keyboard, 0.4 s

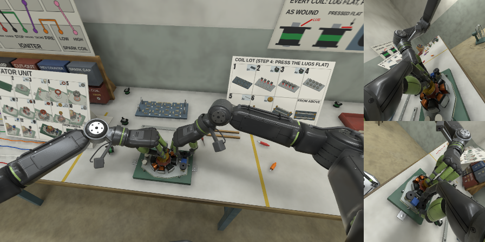R 8 515 330, 0 100 1, -100 0 -3, 17, tips 14 27 124, 24 58 125, 7 60 125, -10 40 61, -21 40 55. L -70 493 313, 48 88 3, -88 48 -5, 0, tips 16 -47 122, 24 -51 126, 6 -48 124, -10 -42 58, -22 -41 53. Base. Head -6 46. Camera 1377, 0 72 70, 100 0 0

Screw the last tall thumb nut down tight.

R> e8 x15 thumb 1 0 -1 index 0 1 0 middle 0 -1 0 ring 0 0 -3 little -1 1 -3
